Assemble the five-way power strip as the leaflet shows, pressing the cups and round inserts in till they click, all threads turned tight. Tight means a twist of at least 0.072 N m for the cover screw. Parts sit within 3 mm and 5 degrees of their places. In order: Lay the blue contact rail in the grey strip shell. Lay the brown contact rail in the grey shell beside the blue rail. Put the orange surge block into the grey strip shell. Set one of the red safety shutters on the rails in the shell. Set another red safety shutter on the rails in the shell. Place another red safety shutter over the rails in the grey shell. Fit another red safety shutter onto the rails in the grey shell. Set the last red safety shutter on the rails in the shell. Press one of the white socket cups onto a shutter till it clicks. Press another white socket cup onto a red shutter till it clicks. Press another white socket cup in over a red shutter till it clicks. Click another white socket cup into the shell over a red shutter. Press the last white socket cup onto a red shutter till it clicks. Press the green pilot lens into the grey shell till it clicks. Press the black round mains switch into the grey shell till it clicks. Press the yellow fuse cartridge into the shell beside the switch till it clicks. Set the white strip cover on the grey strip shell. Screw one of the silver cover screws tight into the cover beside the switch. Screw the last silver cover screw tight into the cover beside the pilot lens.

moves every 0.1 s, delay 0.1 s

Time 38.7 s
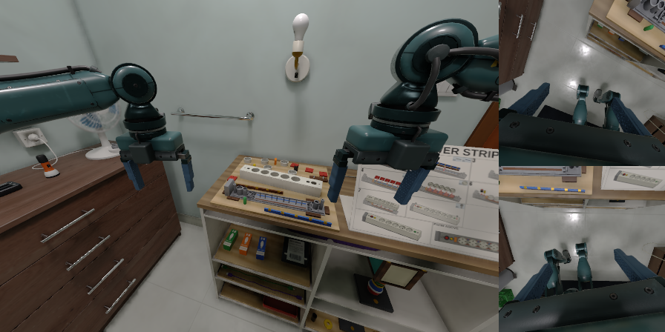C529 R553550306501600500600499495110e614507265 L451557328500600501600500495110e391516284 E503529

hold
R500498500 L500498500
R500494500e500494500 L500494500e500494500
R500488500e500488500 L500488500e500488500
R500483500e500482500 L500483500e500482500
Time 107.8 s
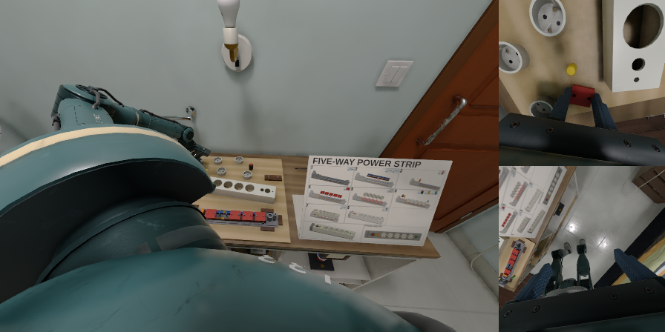C545 R594544248500600499568499427110e609501176 L438644385501600500450501414037e414540332 E547545

L500503500
hold
L500501500
hold
L500500500
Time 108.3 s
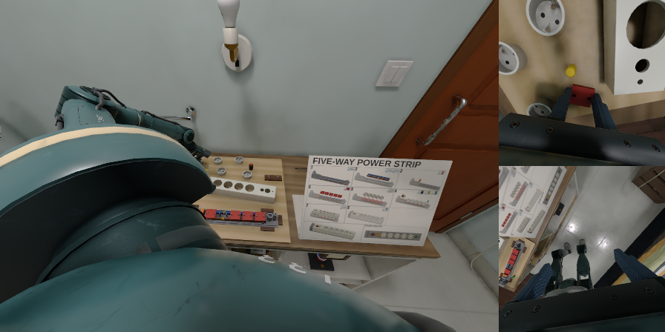C545 R594544248500600499568499427110e609501176 L438645385501600500450501414037e414541333 E547545

L500500500500500500513
hold
hold
hold
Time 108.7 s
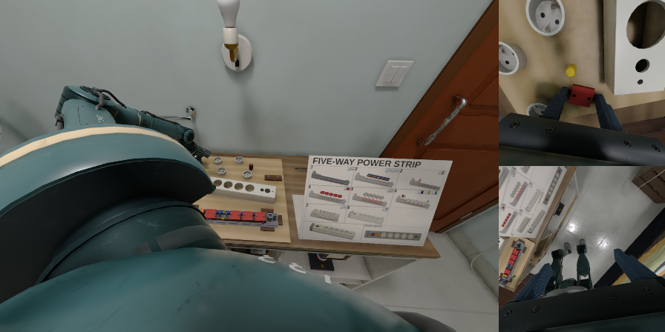C545 R594544248500600499568499427110e609501176 L438645385501600500450501414050e414541333 E547545

L500498500
L500489500
L500479500500499500500
L500471500500493500503
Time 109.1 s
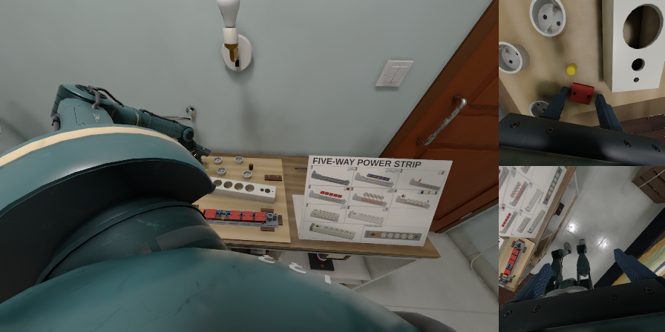C545 R594544248500600499568499427110e609501176 L438642385501600500450501413050e413540332 E547545

L500470500500485500500
L500477500500473500500
L500488500500463500500
L500496500499457500500
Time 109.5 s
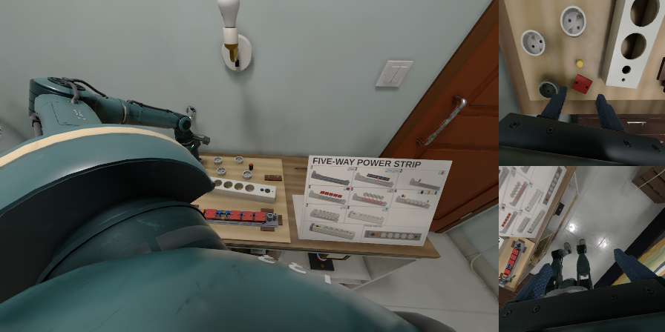C545 R594544248500600499568499427110e609501177 L438631385501600501478501403053e409536328 E547545

L500499501500456500500
L500502501500456500500
L499503500500456500500e499504501
L500505500500457500500
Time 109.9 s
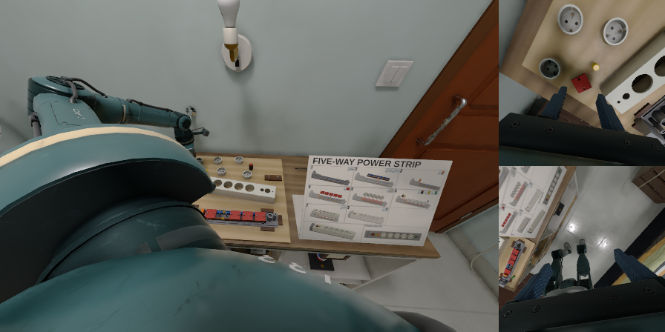C545 R594544248500600499568499427110e609501176 L438631385500600501541500409053e409535328 E547545

L500507500500459500500
L500511500500467500500
L500512500500476500500
L499508500500487500500
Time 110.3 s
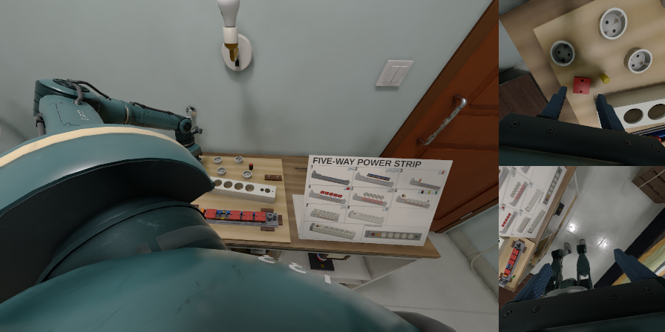C545 R594543248500600499568499427110e609501176 L438635385500600501582500443053e410537329 E547545

L499503500500495500500
hold
hold
L500510500
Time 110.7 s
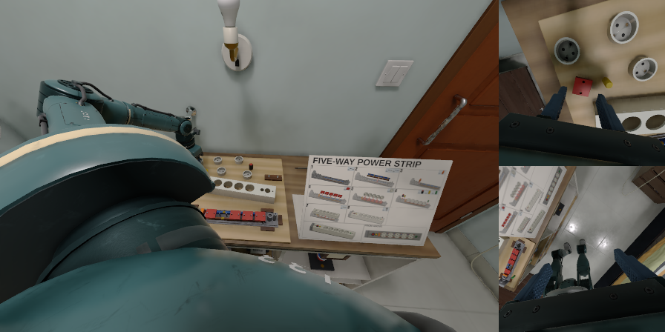C545 R594543248500600499568499427110e609501176 L437636385500600501587500450053e411537329 E547545

L500520500
L500522500
L500518500
L500511500
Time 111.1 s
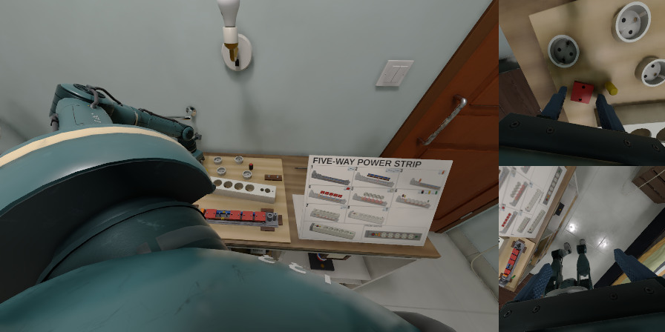C545 R594543248500600499568499427110e609501176 L437643385500600500587500450053e413540332 E547545

L501505500
hold
hold
L500500500500500500460
L500500500500500500460
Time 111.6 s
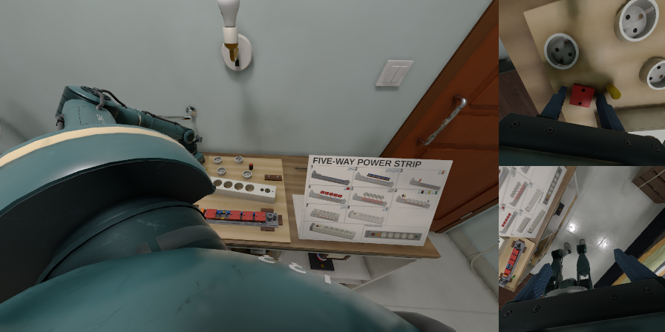C545 R594543248500600499568499427110e609501176 L438646385500600501586500450053e414541333 E547545

L500500500500500500460
L500500500500500500460
L500500500500500500464
hold
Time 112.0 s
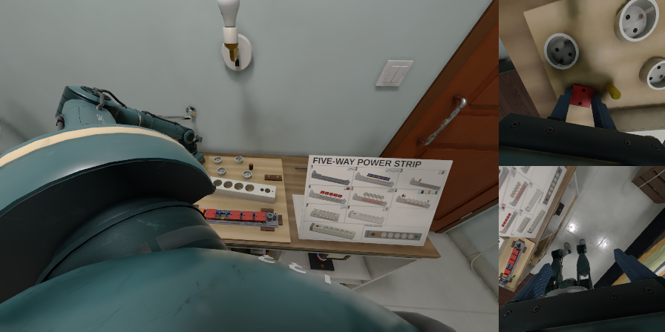C545 R594543248500600499568499427110e609501176 L437646385500600501587500450035e414541333 E547545

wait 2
L500488500
L500475499
L503464495500503500500
L508462489500506499500
